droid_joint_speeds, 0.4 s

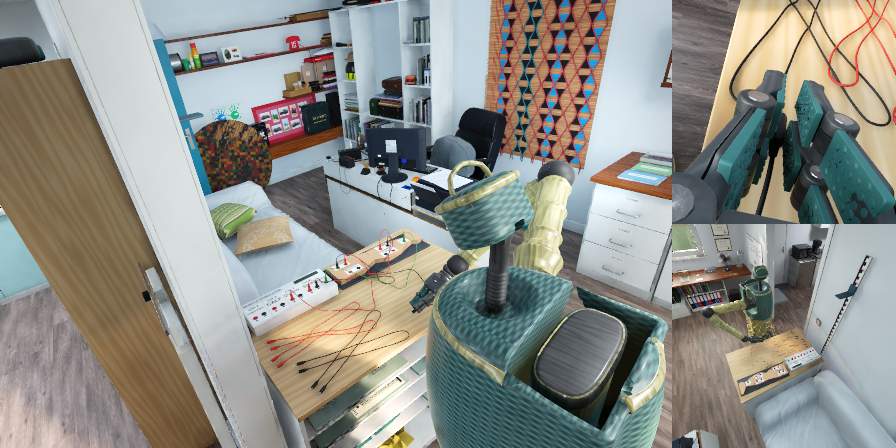R joints 151 66 -12 132 24 -27 37, 485 -263 907, 23 86 -45, 97 -25 1, 11. Torso joints 650. Base. Camera -257 654 1954, 69 -54 -48, -66 -74 -13

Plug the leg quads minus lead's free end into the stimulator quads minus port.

[-0.20, -0.57, 0.55, -0.34, -0.61, -0.32, 0.86, 1.00, -0.001, 0.000, 0.000, 0.000]
